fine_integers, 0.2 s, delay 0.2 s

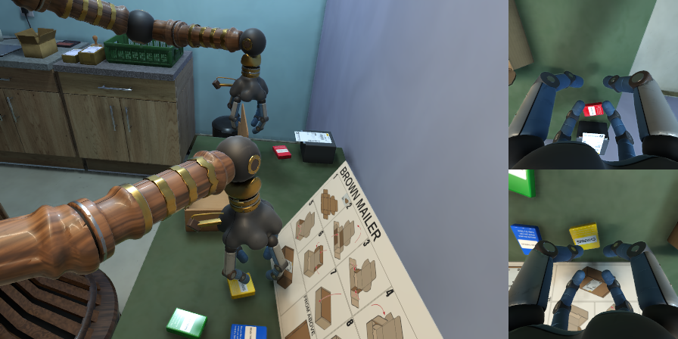R 743 -295 859, 19 -1 -98, 73 66 13, 58, tips 0 -39 179, 39 0 179, 0 39 179, -39 0 179. L 785 277 918, -2 0 -100, -68 73 1, 58, tips 0 39 179, 38 0 179, 0 -39 179, -39 0 179. Base. Camera 631 -798 1453, 15 82 -55, 99 -13 6
74255,-29548,85926,12150,27064,1043,5782,0,-3886,17879,3872,13,17901,24,3856,17911,-3859,7,17867,78457,27700,91756,11392,-29101,-28,5785,0,3894,17871,3838,-15,17871,31,-3851,17890,-3940,21,17904,0,0,0

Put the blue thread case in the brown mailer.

77623,-29685,84978,12893,26456,994,5802,0,-3944,17910,3828,12,17893,25,3867,17907,-3885,-26,17864,86716,26881,91149,14034,-28707,304,5790,0,3955,17897,3799,-14,17903,30,-3790,17891,-3993,22,17920,-11,4,0
